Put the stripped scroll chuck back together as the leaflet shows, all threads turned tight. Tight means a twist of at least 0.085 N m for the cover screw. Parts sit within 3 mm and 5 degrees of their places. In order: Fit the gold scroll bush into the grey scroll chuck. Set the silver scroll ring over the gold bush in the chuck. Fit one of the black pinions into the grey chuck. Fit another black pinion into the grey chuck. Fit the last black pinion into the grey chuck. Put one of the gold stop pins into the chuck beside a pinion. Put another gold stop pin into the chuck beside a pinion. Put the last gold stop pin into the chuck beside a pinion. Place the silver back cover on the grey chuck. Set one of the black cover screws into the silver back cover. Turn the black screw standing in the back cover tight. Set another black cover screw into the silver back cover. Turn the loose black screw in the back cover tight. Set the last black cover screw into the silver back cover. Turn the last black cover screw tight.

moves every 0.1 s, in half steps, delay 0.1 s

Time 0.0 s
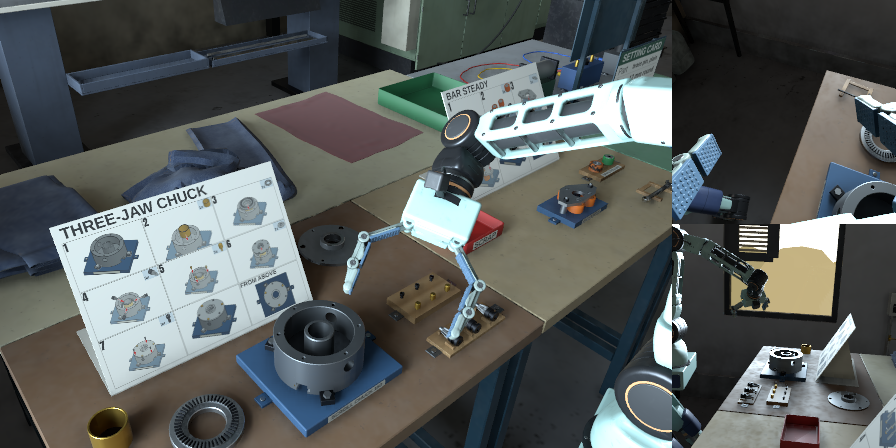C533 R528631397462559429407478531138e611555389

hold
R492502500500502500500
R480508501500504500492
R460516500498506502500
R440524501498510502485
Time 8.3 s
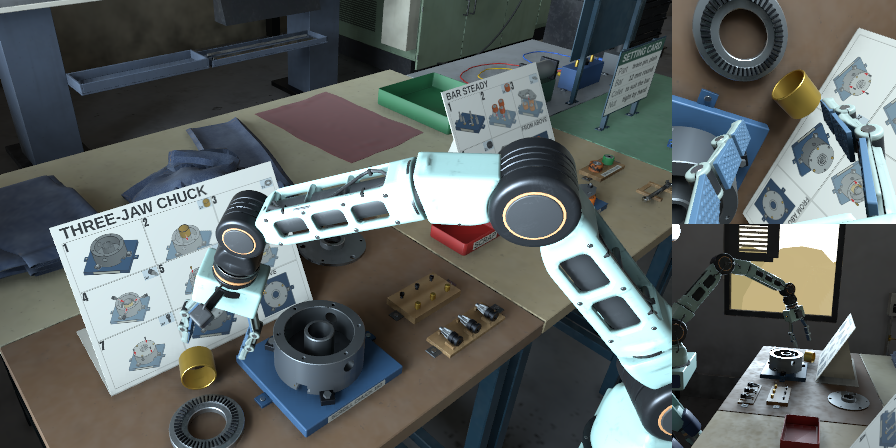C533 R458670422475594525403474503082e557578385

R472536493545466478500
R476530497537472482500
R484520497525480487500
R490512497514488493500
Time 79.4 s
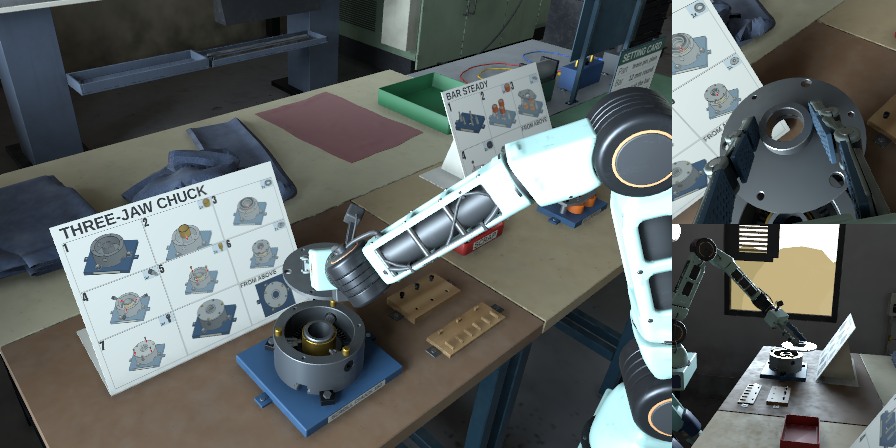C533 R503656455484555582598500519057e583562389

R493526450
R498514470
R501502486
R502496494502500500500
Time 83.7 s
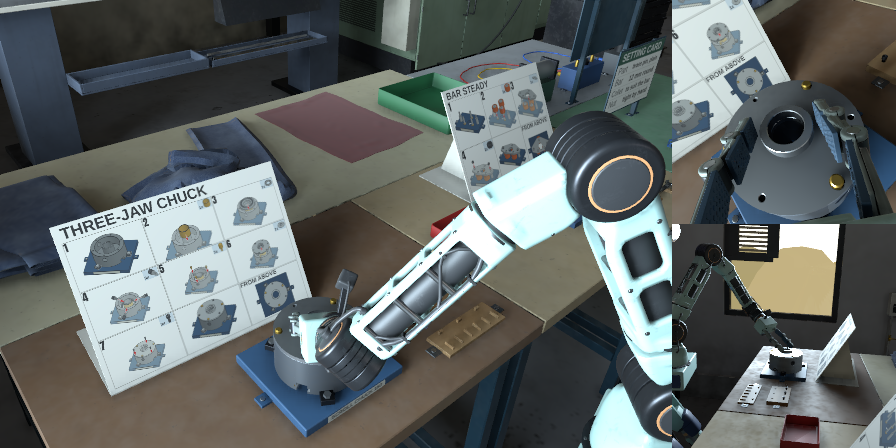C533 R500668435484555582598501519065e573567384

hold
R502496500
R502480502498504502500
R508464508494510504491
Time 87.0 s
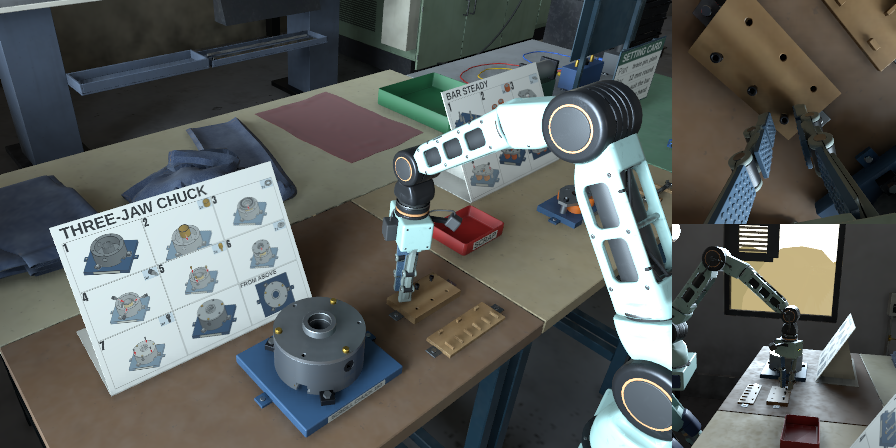C533 R542689483500600500519500402024e586572424

hold
hold
hold
hold
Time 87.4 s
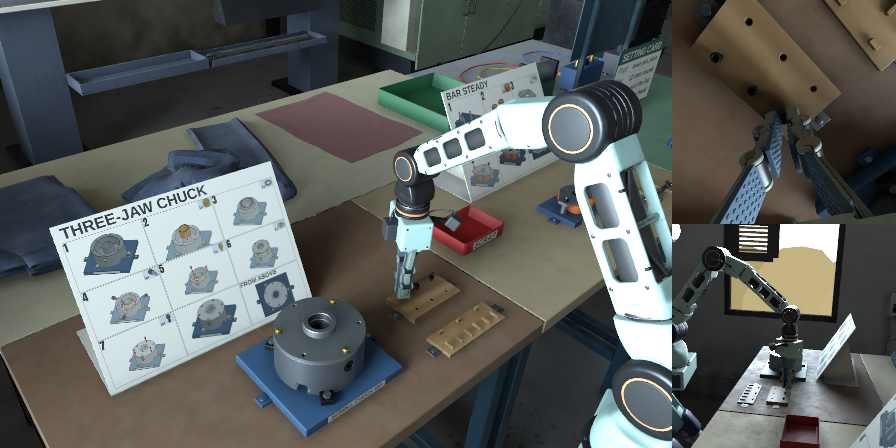C533 R542689483500600500519500402008e586572424

hold
hold
R500480500
R498460498500496500500
R491446485500470500500
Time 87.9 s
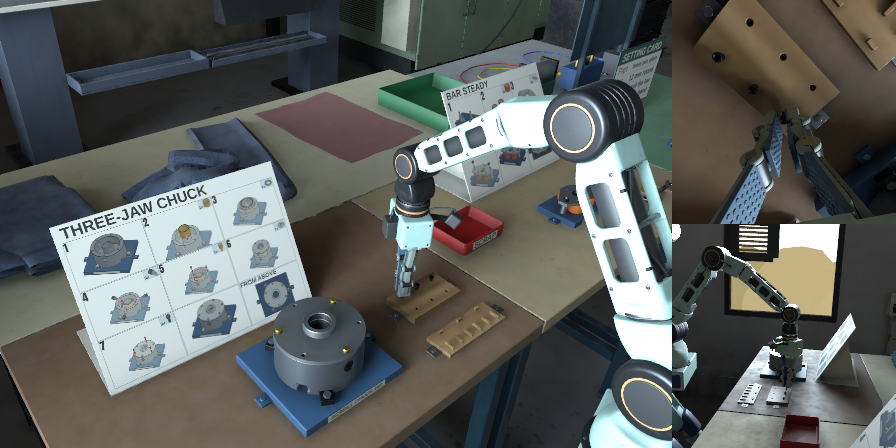C533 R542686483500600500520500402008e586571424

R483442471500442500500
R476434459500418500500
R471430448500402500500
R465438440500398500500
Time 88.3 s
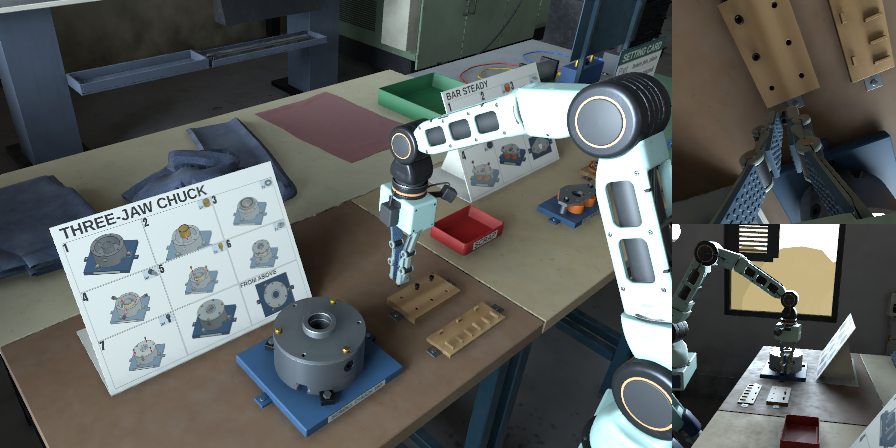C533 R537671475500600500570500428008e592565416

R461452434500398500500
R460470428500396500500
R458482426498396500500
R456490424498396500500
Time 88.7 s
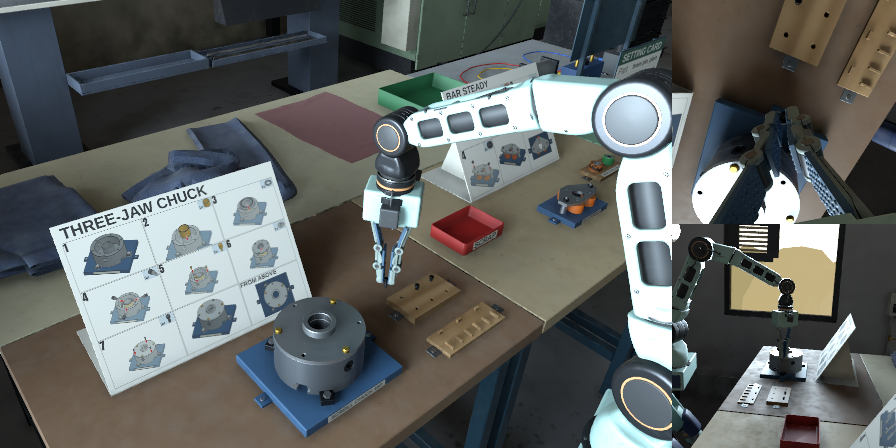C533 R529664462500600501599500489008e594563412

R458496426500398502500
R463500434500402502500
R471500448498416502500
R474502457498446500500
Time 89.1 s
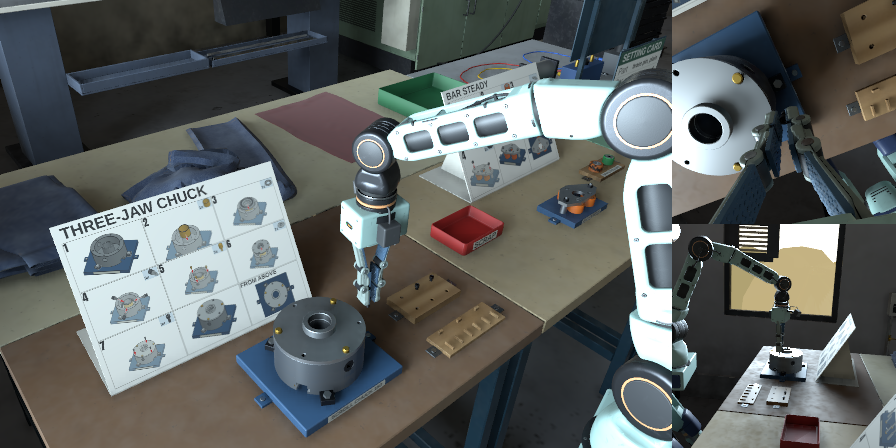C533 R521663447500600501581500558008e594562409

R478500463498476500500
R487500477
hold
R500500500
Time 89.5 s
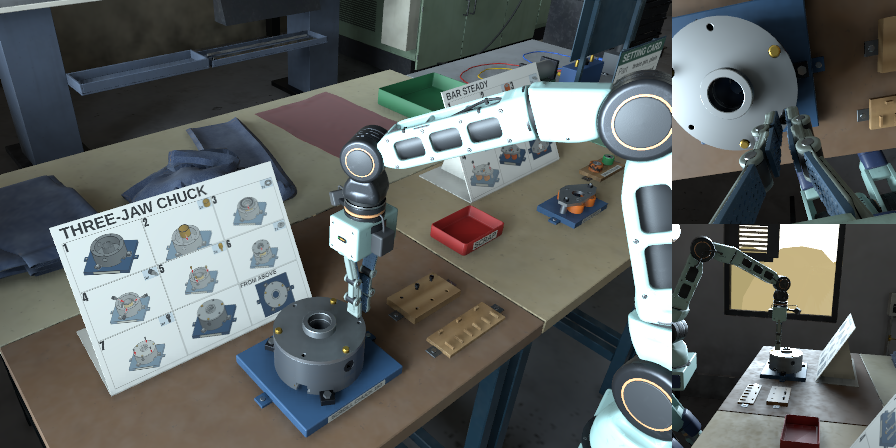C533 R517663440500600500570500572008e593562408

hold
R500500500
R502506500
R504512500
R504514502
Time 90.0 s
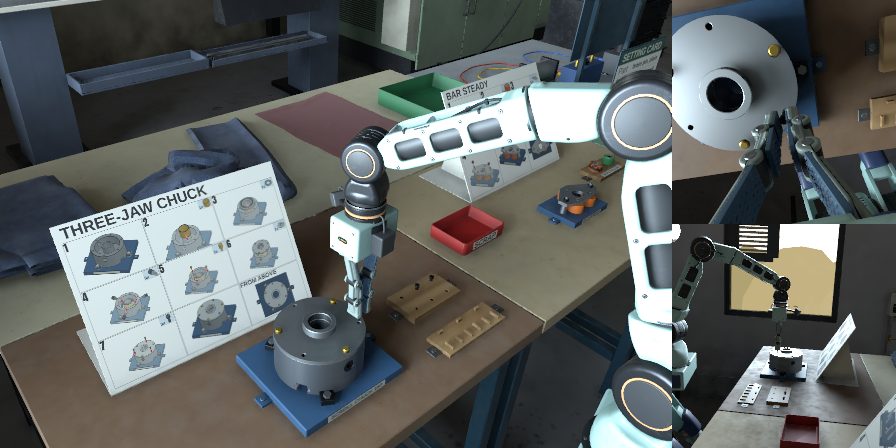C533 R517664440500600499570500572008e593562408

R502512502
R500510500
R500510498502498500500
R500512498
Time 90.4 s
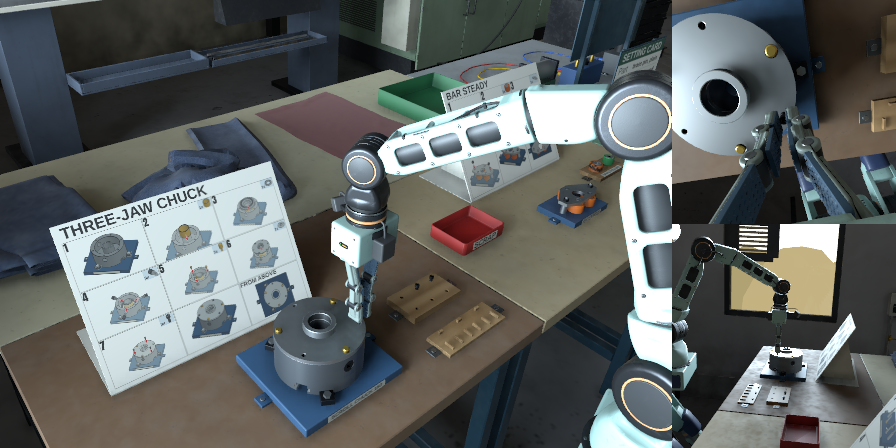C533 R518667441500600500569500572008e592563409

R500510500
R500506502
hold
hold
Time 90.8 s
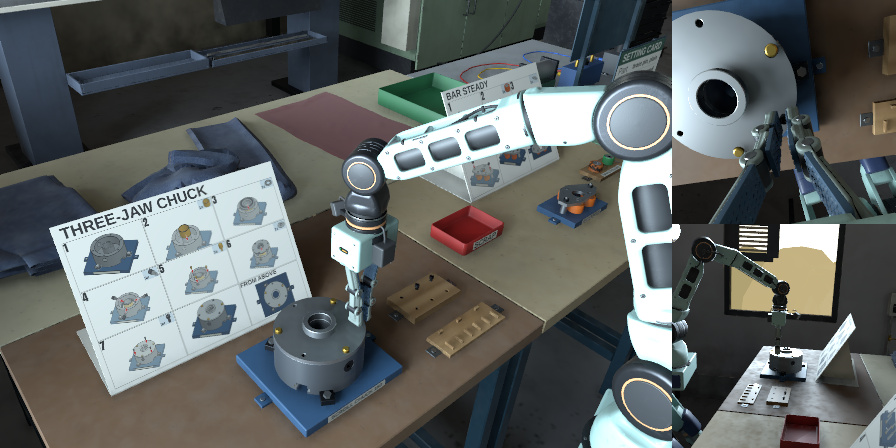C533 R518668440500600500569500572008e592563409

R500502500500548500500
R500502500500596500500
R500502500500612500500
R500502500500614500500
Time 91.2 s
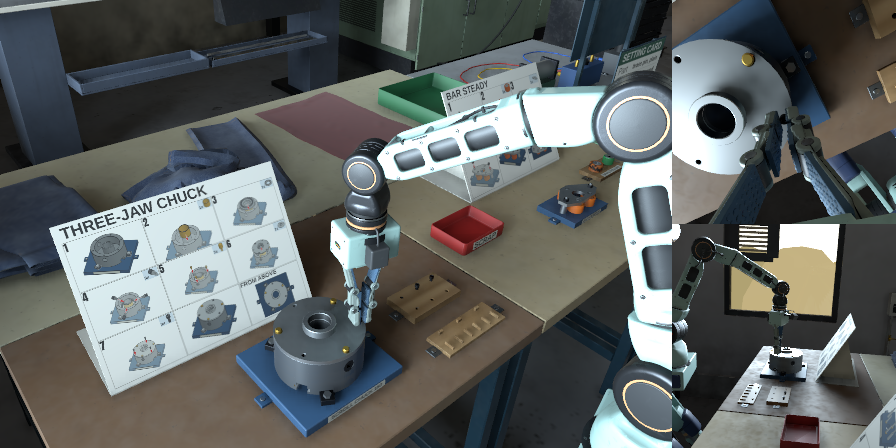C533 R518668440500600500597500525008e591563407

R500502500500616500500
R500502500498614498500
R500502500498612498500
R500502500500614500500
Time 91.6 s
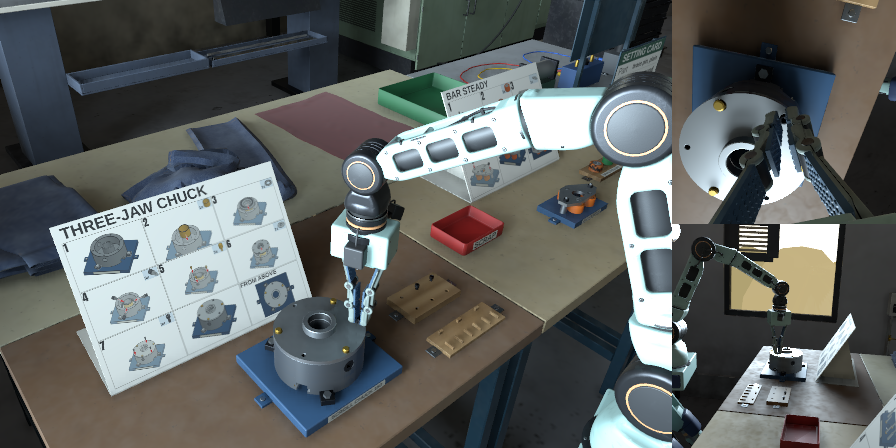C533 R518668440500600500583500444008e590562405

R500502500500616500500
R500502500500614498500
R500502500498612498500
R500502500500614500500
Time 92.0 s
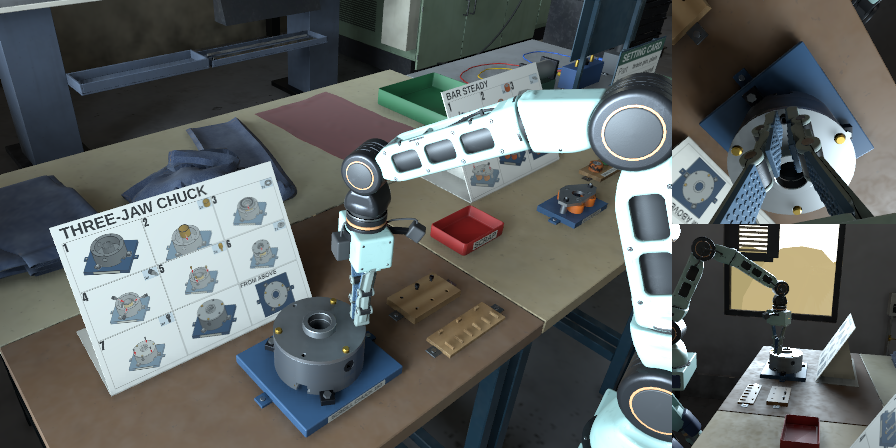C533 R518668440500600500523500403008e589562403

R500502500500616500500
R500502500500614498500
R500502500498614498500
R500502500498614500500
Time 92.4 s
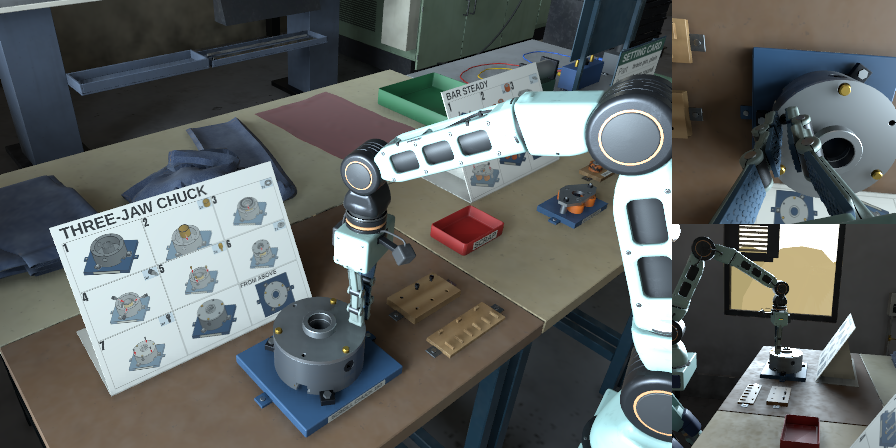C533 R518668440500600500433500426008e587562400

R500502500500614500500
R500502500500614500500
R500502500500616500500
R500502500500614498500
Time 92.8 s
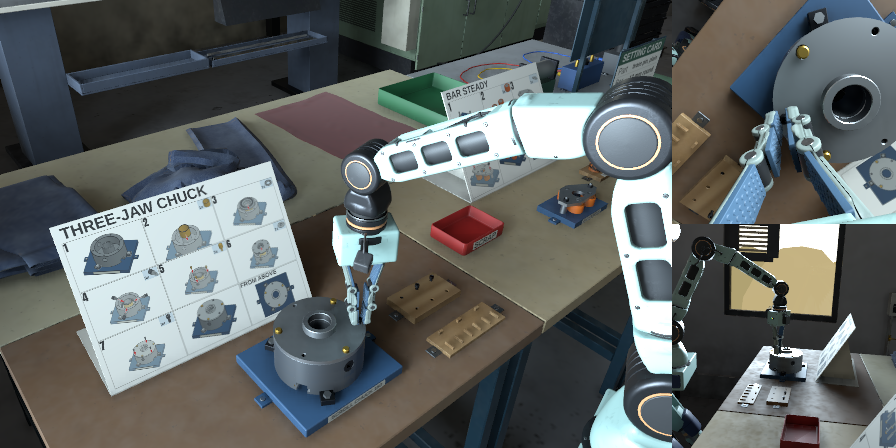C533 R518668440500600500400500502008e586562398

R500502500500614498500
R500502500500616500500
R500502500500614500500
R500502500500614500500
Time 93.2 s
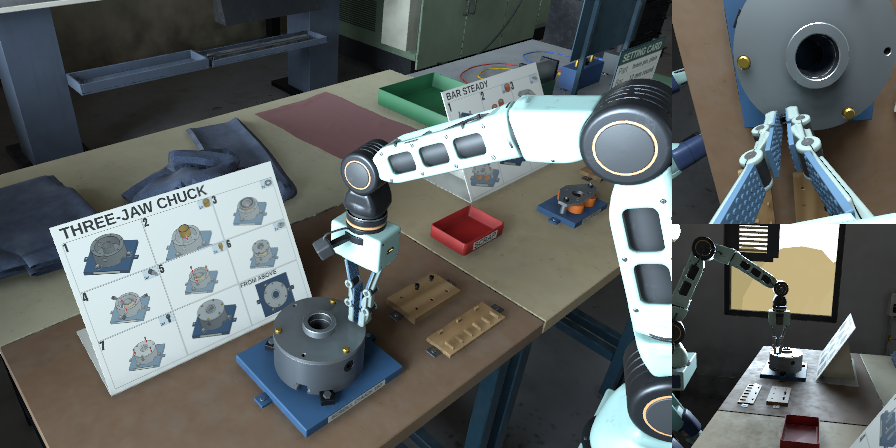C533 R518668440500600500436500577008e584562395

R500502500500612498500
R500502502500612498500
R500502502500616500500
R500502502500606500500
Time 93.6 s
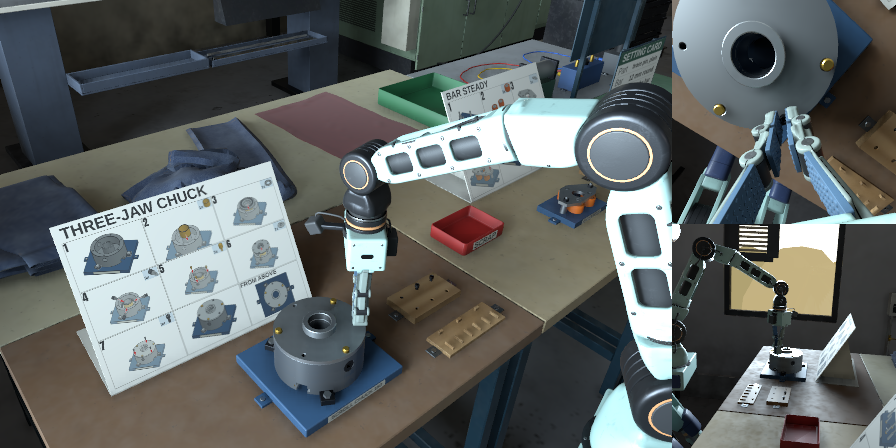C533 R518668440500600500516500599008e582563393

R500502502500566500500
hold
hold
R500502502500500500500
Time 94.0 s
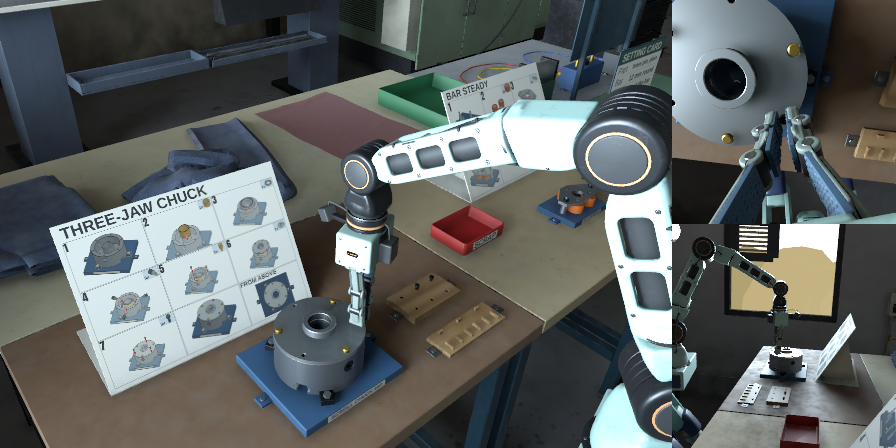C533 R518668440500600500544500590008e582563392

hold
R500500500
R500500500500498500510
hold
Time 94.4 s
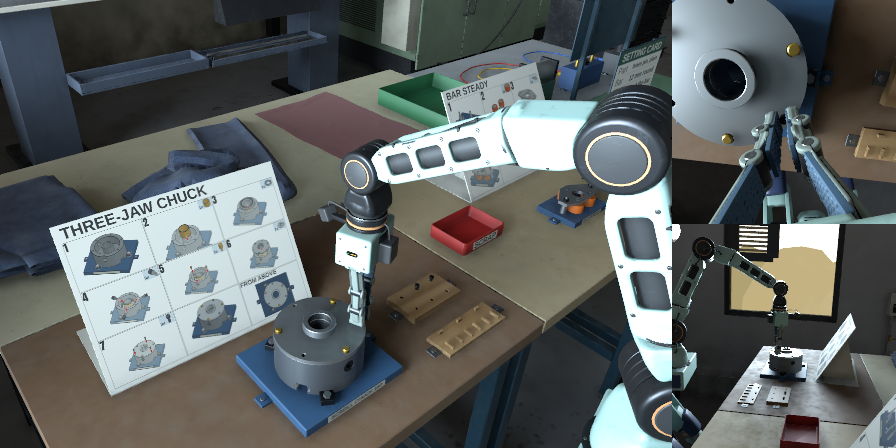C533 R518668440500600500544500590008e582563392

hold
hold
R500500498500492500500
R500500498500452500500
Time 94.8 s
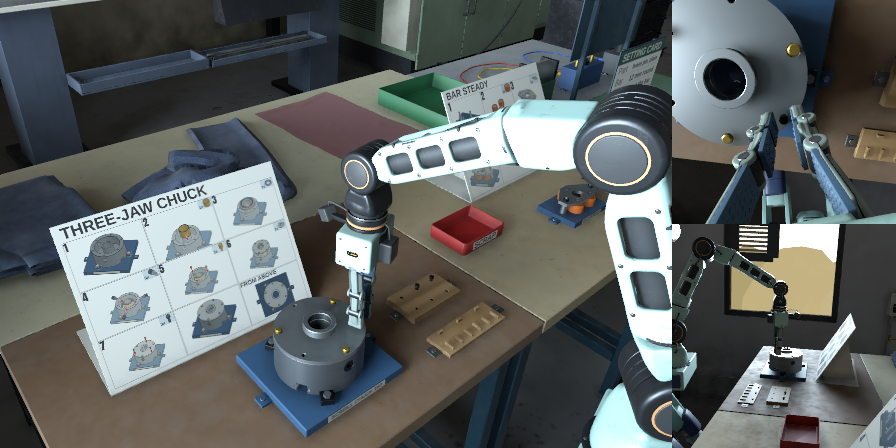C533 R518668440500600500542500591018e582563392

R500498500500408500500
R500498502502386500500
R500500500500384500500
R500500500500382500500
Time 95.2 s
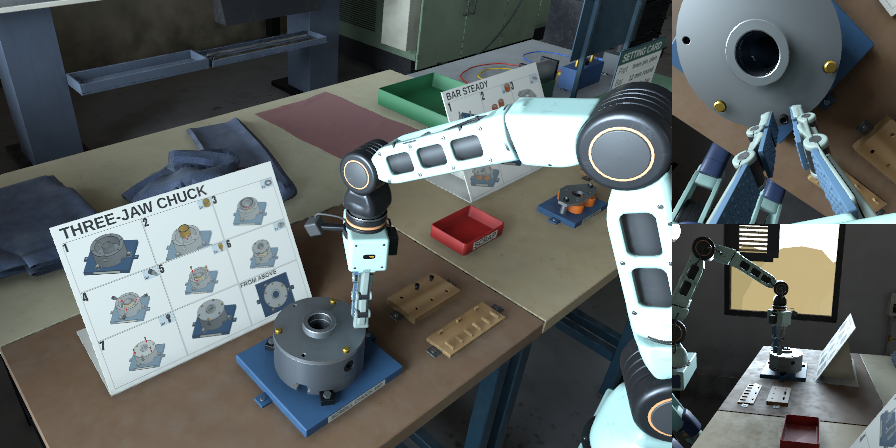C533 R518668440500600500478500598018e583563393

R498500502500384502500
R500500500500384502500
R500500500500384500500
R500500500500384500500
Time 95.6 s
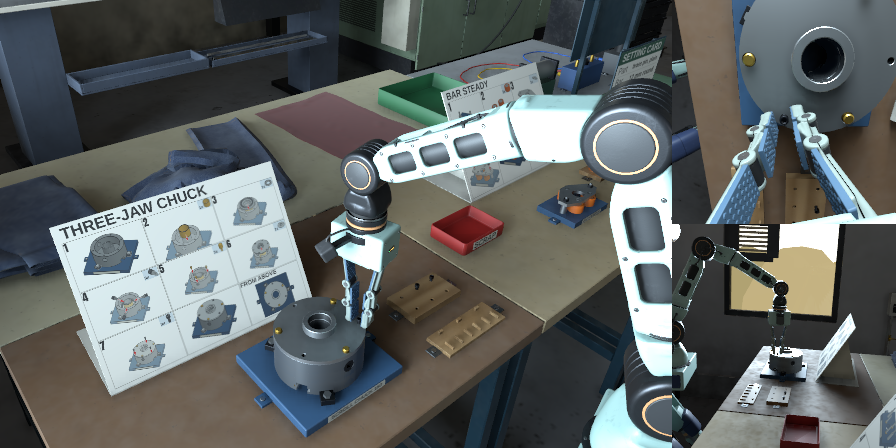C533 R518668440500600500411500546018e585562396

R500500500500382500500
R500500500500382500500
R500500500500384500500
R500500500500384502500
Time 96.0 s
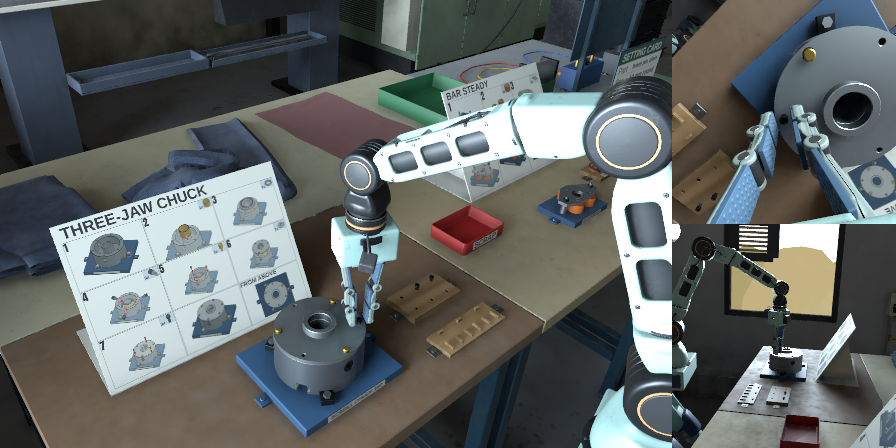C533 R518668440500600500408500461018e586562399

R500500500500384502500
R500500500500384500500
R500500500500384500500
R500500500500384500500
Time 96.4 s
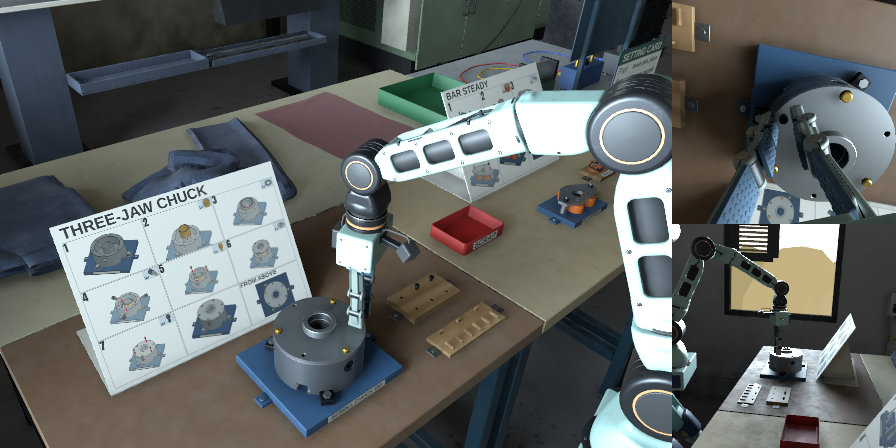C533 R518668440500600500481500402018e588562402

R500500500500384500500
R500500500500384500500
R500500502500384500500
R500500500500382502500
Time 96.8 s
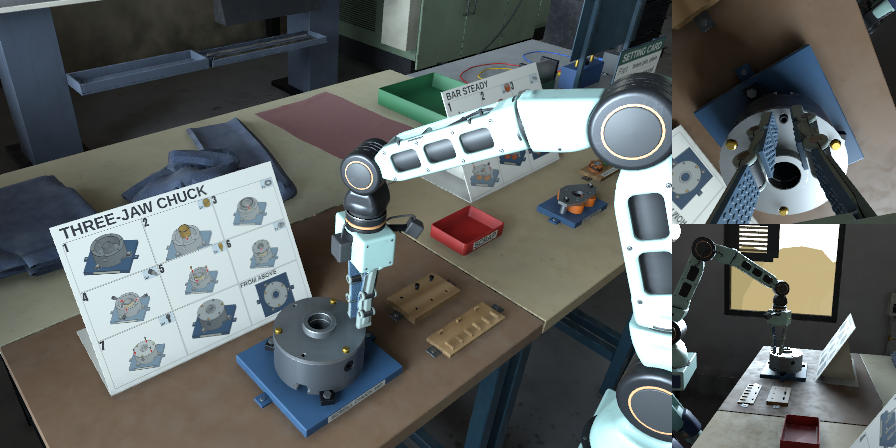C533 R518668440500600500554500416018e589562403

R500500500500384502500
R502500500500384500500
R500500500500392500482
R500500500500432502500
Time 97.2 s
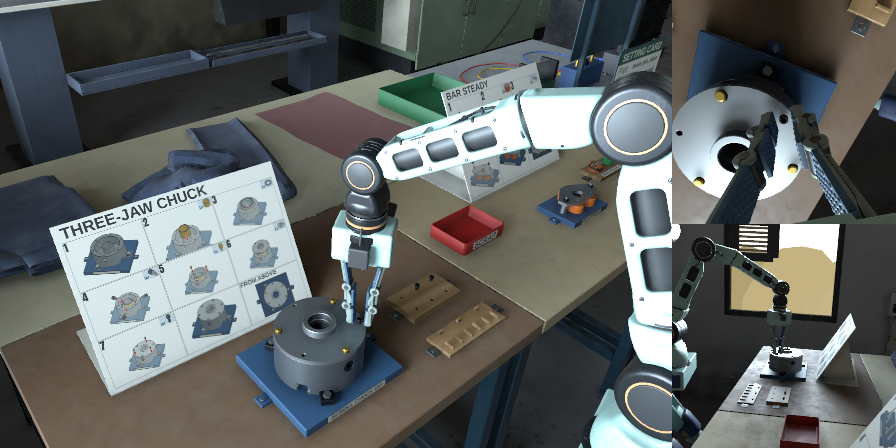C533 R518668440500600500599500487018e590563406

R500500500
hold
R500500500500508500500
R500500500500548498500
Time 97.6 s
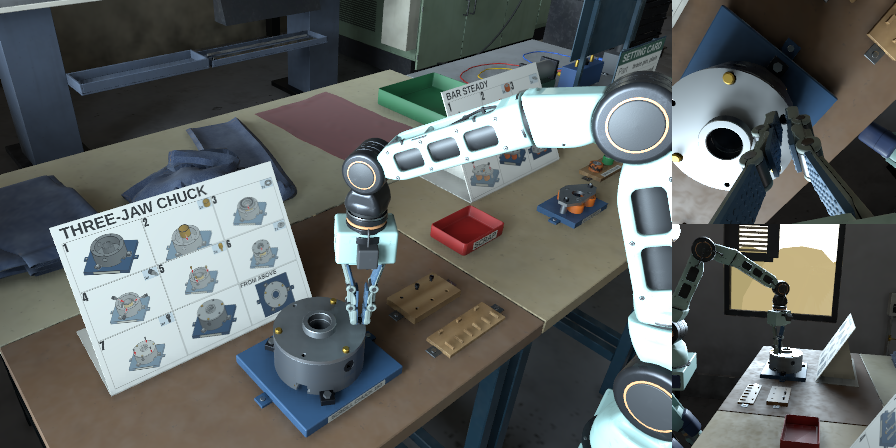C533 R518668441500600500600500505008e591563407

R500500500500592498500
R500500500500614498500
R500500500500616500500
R500500500500616500500
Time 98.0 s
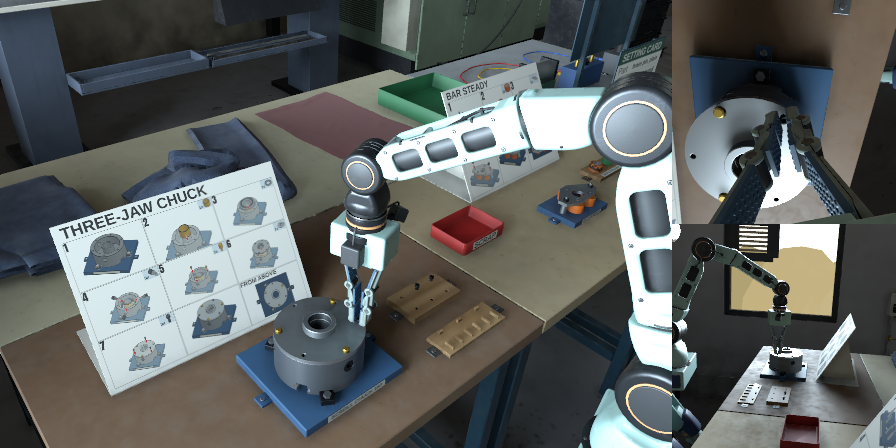C533 R518668441500600500575500434008e590562405

R500500500500616498500
R500500500500618498500
R500500500500616500500
R500500500500616500500
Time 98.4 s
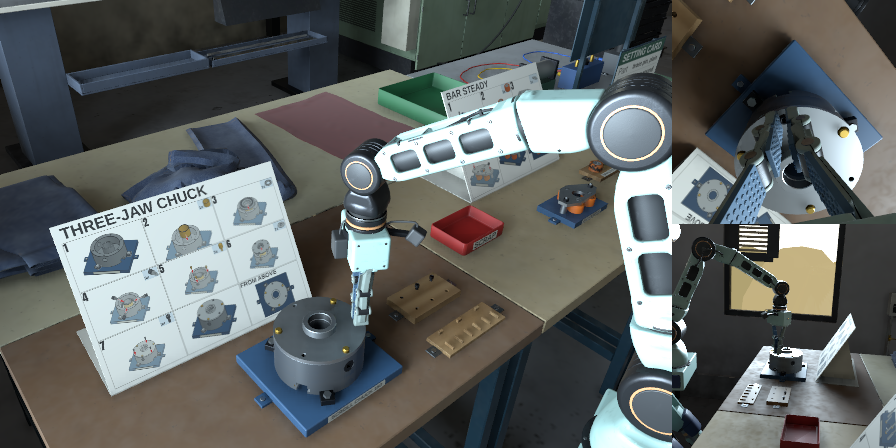C533 R518668440500600500499500400008e588562402

R500500500500618500500
R500500500500618500500
R500500500500618500500
R500500500498618498500
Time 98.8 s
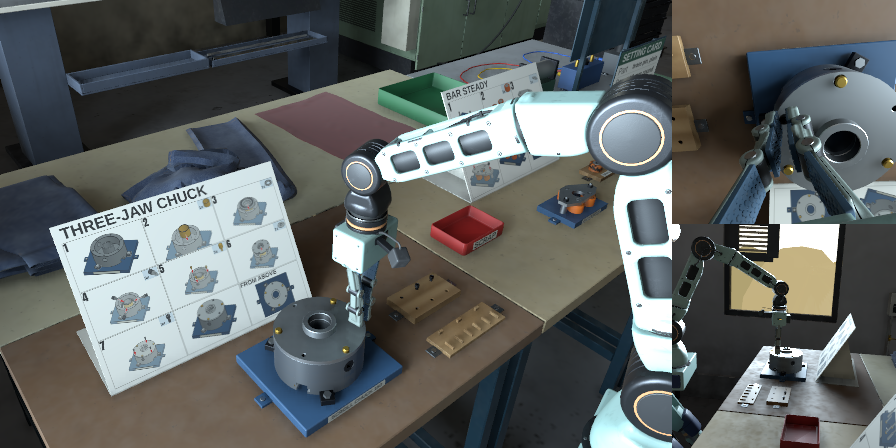C533 R518668440500600500430500429008e587562400

R500500500498618498500
R500500500500616500500
R500500500502616500500
R500500500500614500500
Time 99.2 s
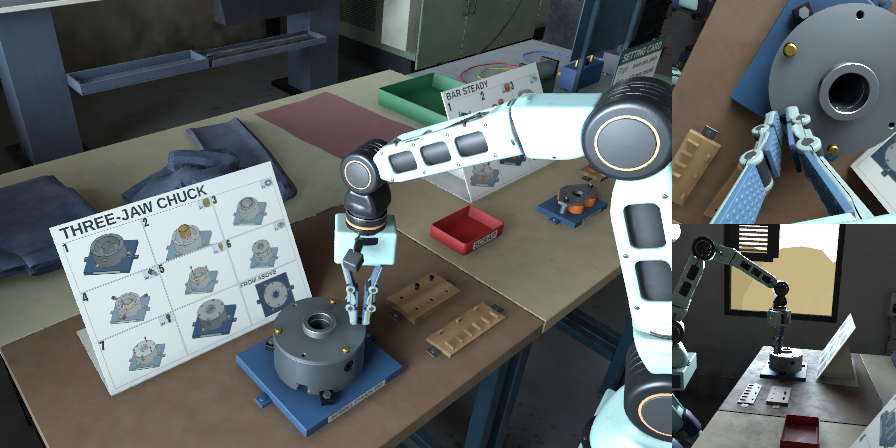C533 R518668440500600500402500519008e585562397

R500500500500616500500
R500500500500618498500
R500500500500618498500
R500500500500616500500
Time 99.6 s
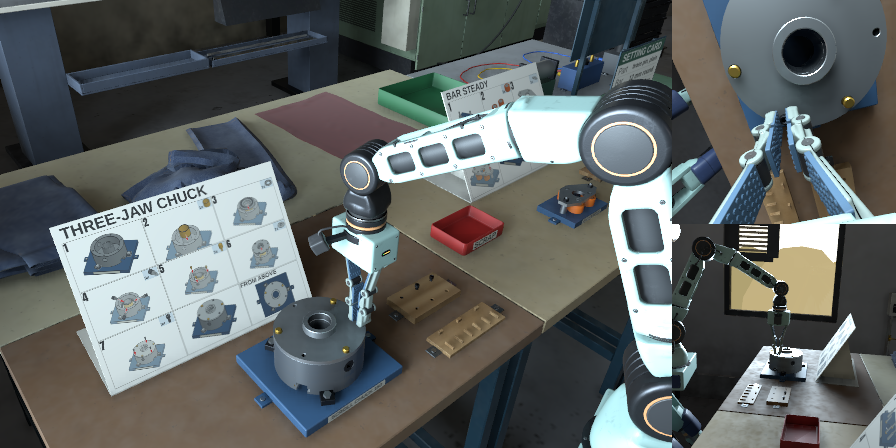C533 R518668440500600500451500587008e584562395

R500500500500618500500
R500500500500618500500
R500500500500608498500
R500500500500568500500
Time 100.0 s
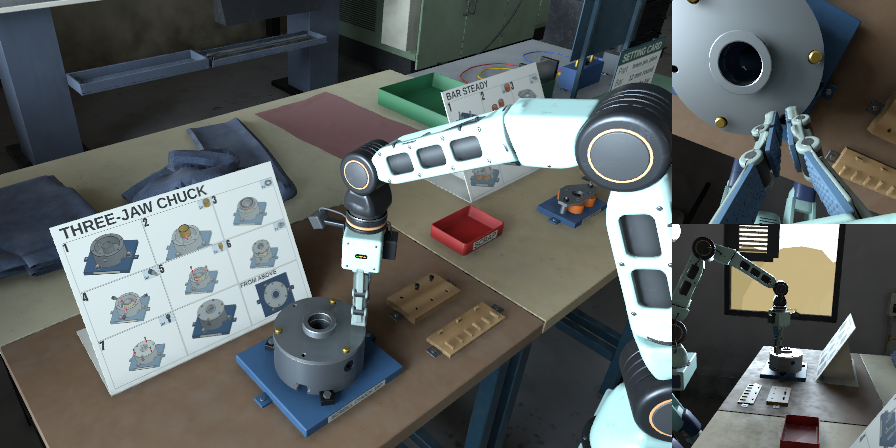C533 R518668440500600500534500594008e582563392

R500500500500524500500
hold
hold
R500500500500500500510
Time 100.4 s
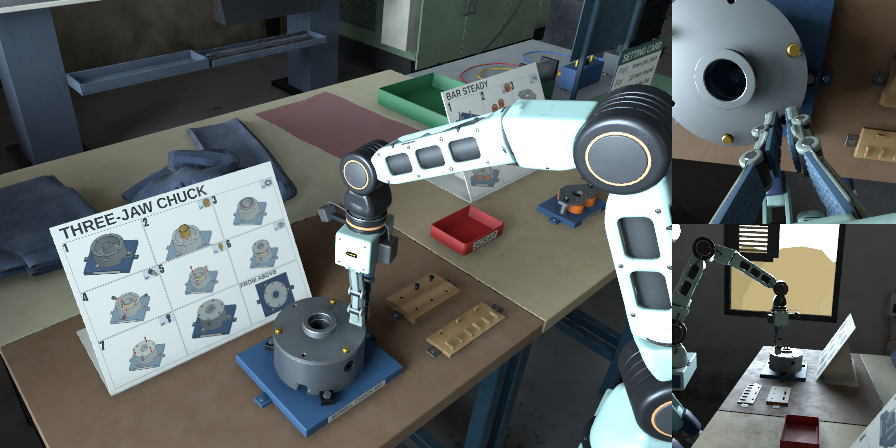C533 R518668440500600500544500590008e582563392

hold
hold
hold
R500500500500490500500
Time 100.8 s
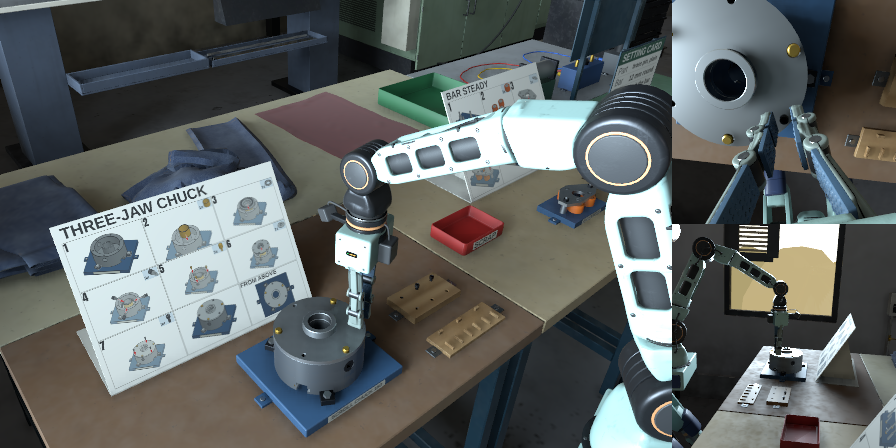C533 R518668440500600500544500590018e582563392

R500500500500450500500
R500500500500408500500
R500500500500388500500
R500500500500384500500
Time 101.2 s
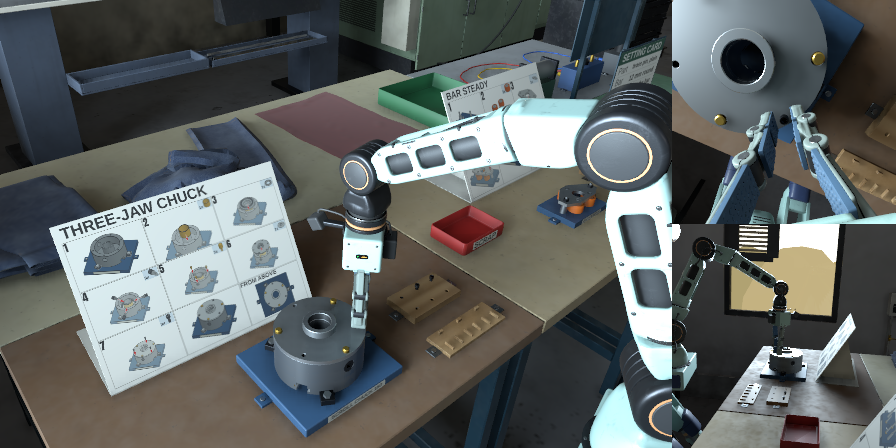C533 R518668440500600500489500599018e583563394

R500500500500382502500
R500500500500382502500
R500500500500384500500
R500500500500384500500
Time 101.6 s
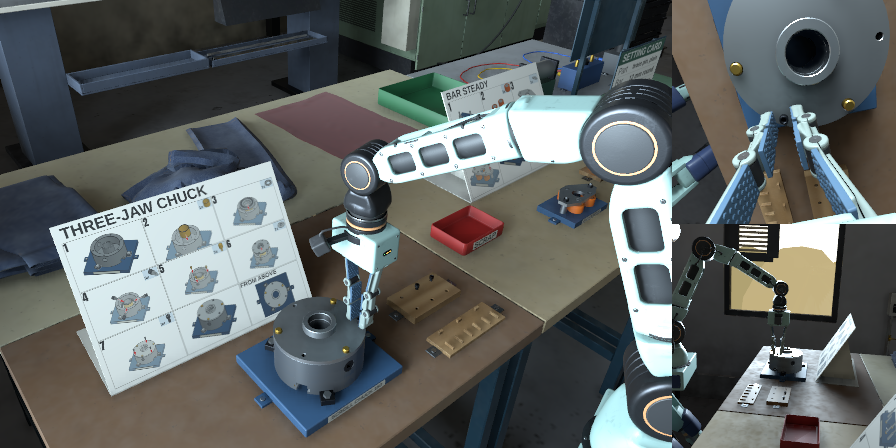C533 R518668440500600500417500555018e585562396

R500500500500384500500
R500500500500382502500
R500500500500382500500
R500500500500382500500
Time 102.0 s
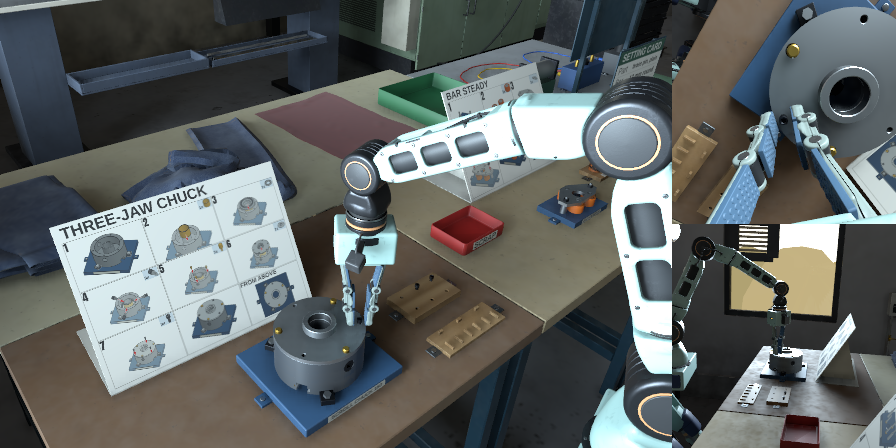C533 R518668440500600500404500471018e586562399

R500500500500384500500
R500500502500384500500
R500500500500384500500
R500500500500382502500
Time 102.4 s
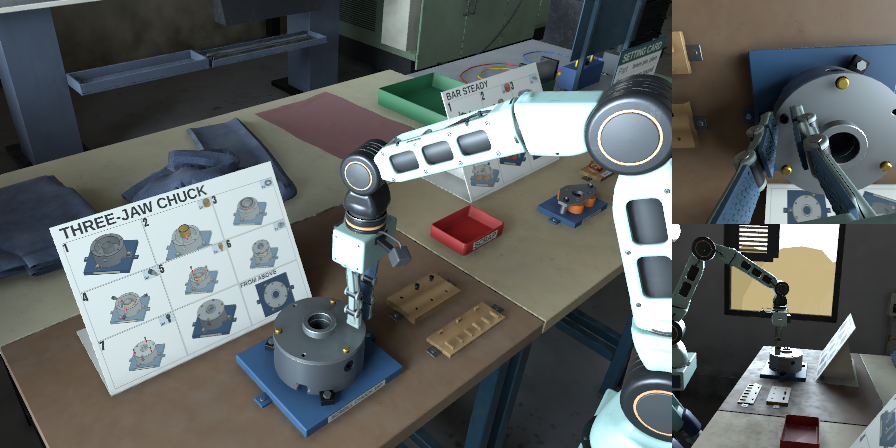C533 R518668441500600500450500413018e587562401

R500500500500384502500
R500500500500384500500
R500500500500382500500
R500500500500382500500
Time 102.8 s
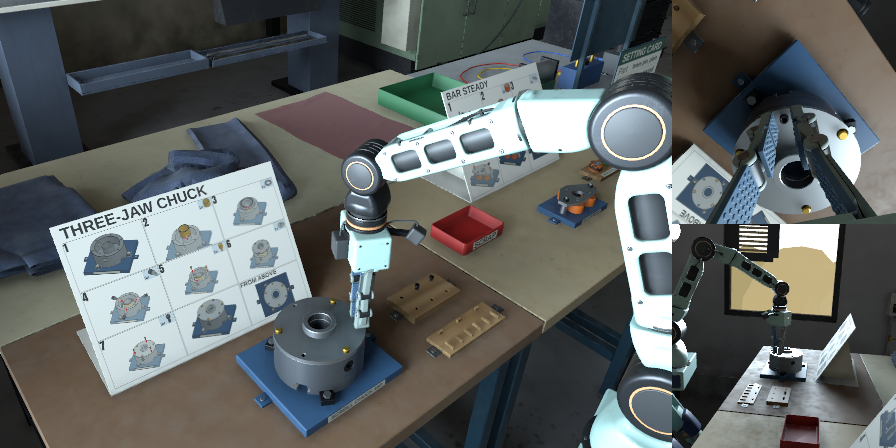C533 R518668441500600500545500410018e589562404

R500500500500384500500
R500500500500384500500
R500500500500384502500
R500500500500392502482
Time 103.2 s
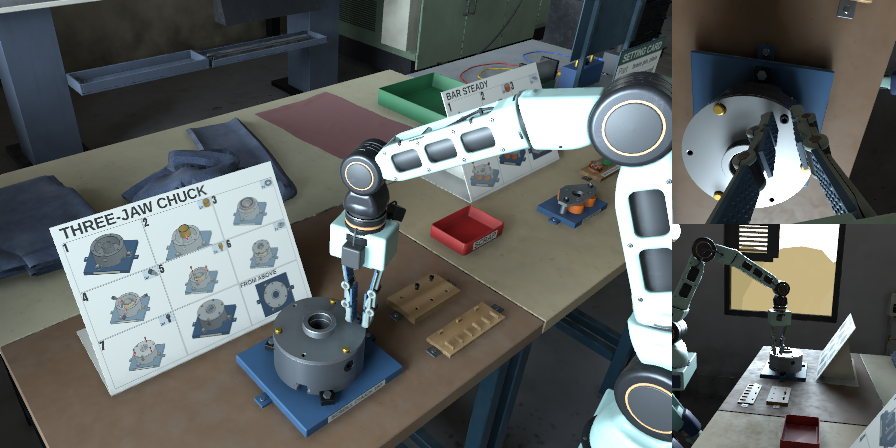C533 R518668441500600500597500477018e590563407

R500500500500432500500
R500500500500476500500
hold
R500500500500500500500
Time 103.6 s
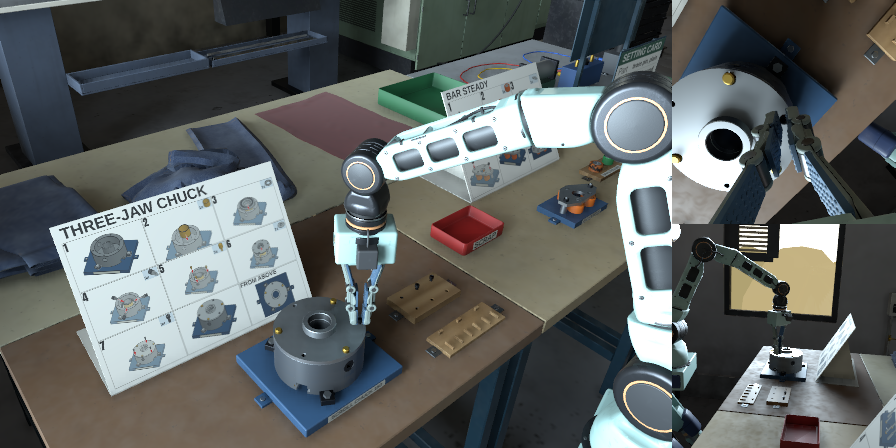C533 R518668441500600500600500507008e591563407

hold
R500500500500508500500
R500500500500548500500
R500500500500592500500
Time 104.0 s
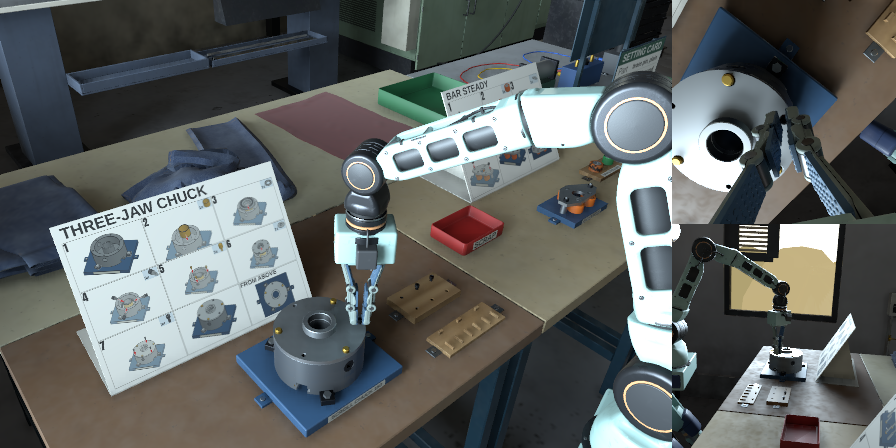C533 R518668441500600500600500492008e591563407

R500500500500612500500
R500500500500618498500
R498500500500618498500
R498500500500616498500
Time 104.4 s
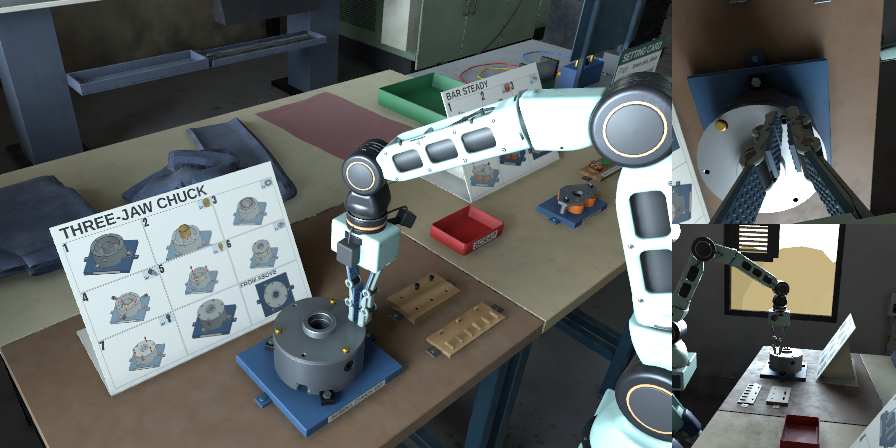C533 R518668441500600500560500420008e589562404

R498500500500616500500
R500500500500618500500
R500500500500618500500
R498500500500616500500
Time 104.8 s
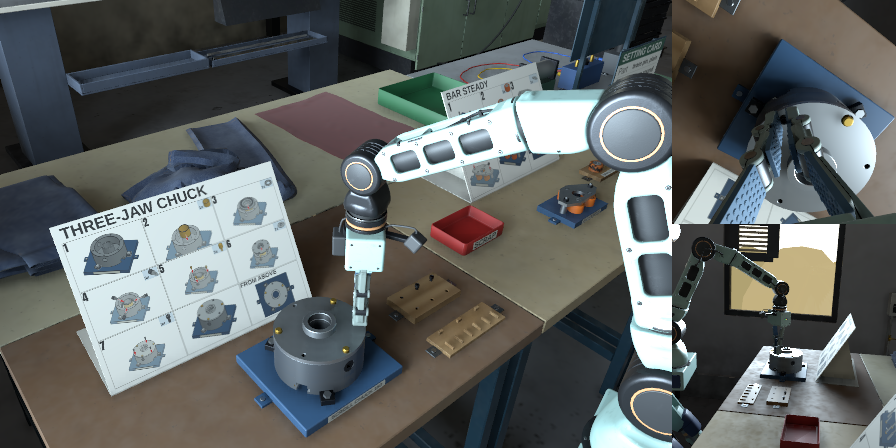C533 R518668440500600500476500403008e588562402

R498500500500616500500
R498500500500616500500
R500500500500618500500
R500500500500618500500
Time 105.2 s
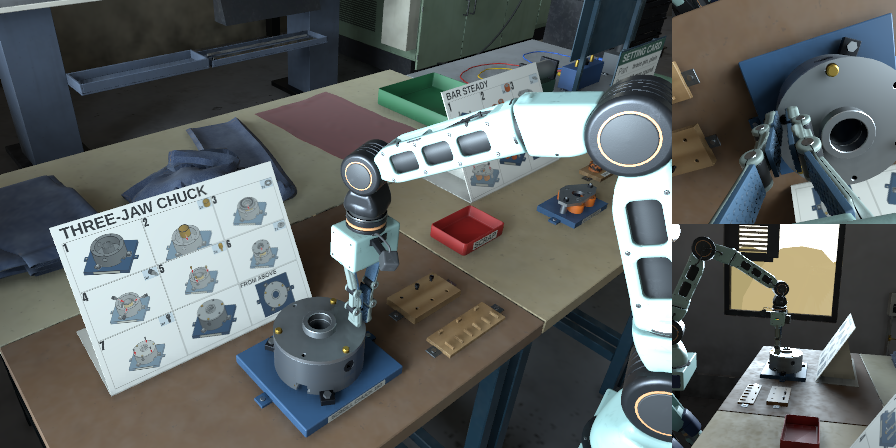C533 R518668440500600500416500445008e587562400

R500500500500618500500
R500500500500616498500
R500500500500616498500
R500500500500616500500
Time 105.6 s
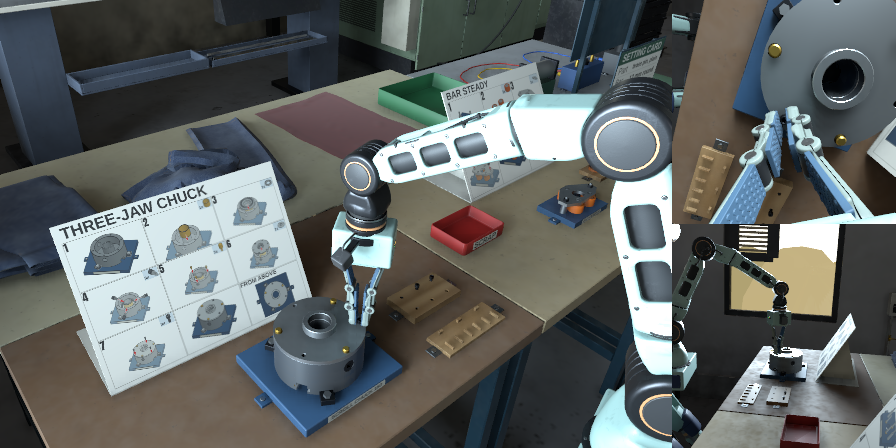C533 R518668440500600500404500529008e585562397

R500500500500616500500
R500500500500618500500
R500500500500618500500
R500500500500618500500
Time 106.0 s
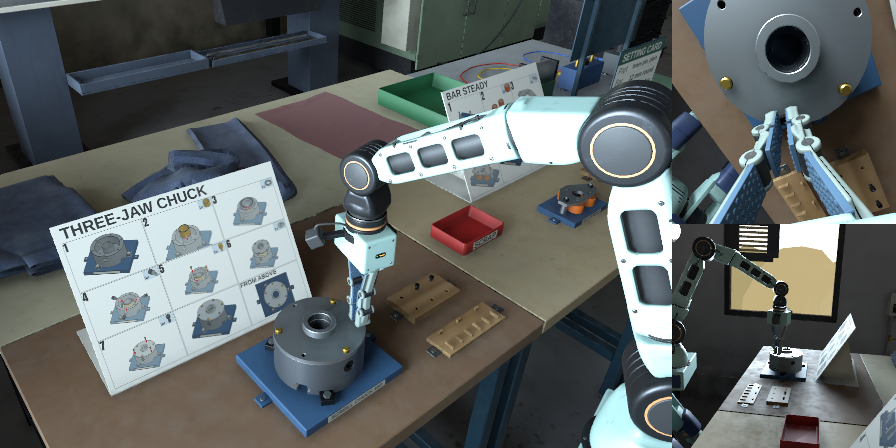C533 R518668440500600500471500596008e584562394

R500500500500616498500
R500500500500608498500
R500500500500570500500
hold
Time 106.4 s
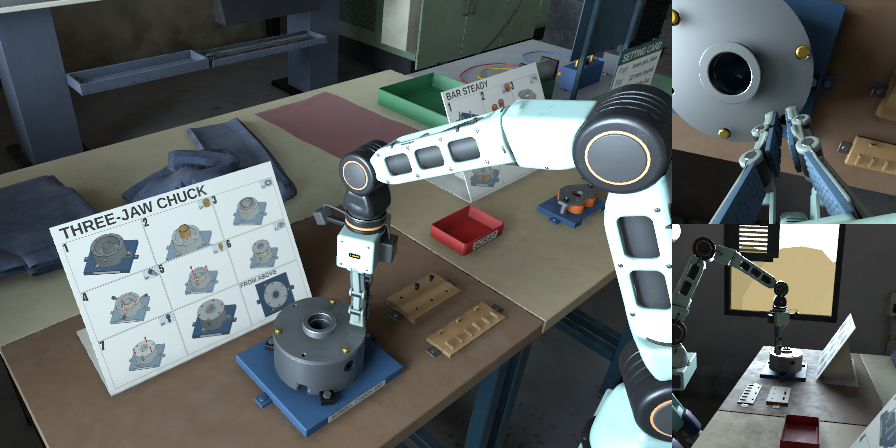C533 R518668440500600500542500591008e582563392

hold
hold
R500500500500500500510
hold
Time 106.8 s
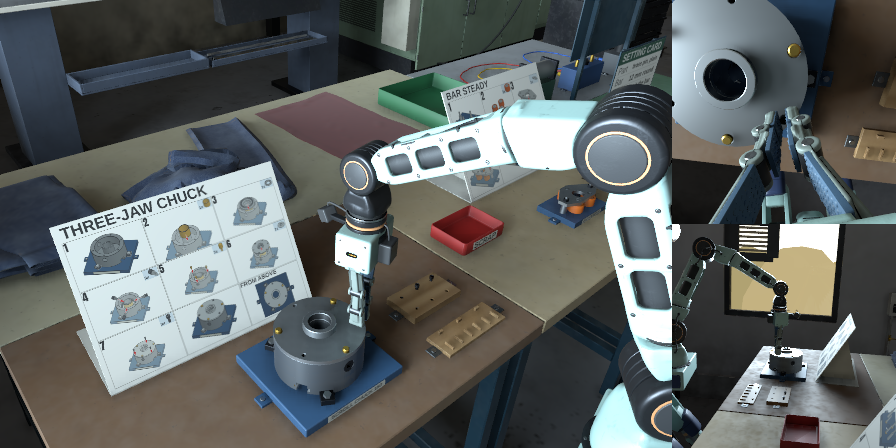C533 R518668440500600500544500590010e582563392

hold
hold
R500500500500474500500
R500500500500428500500
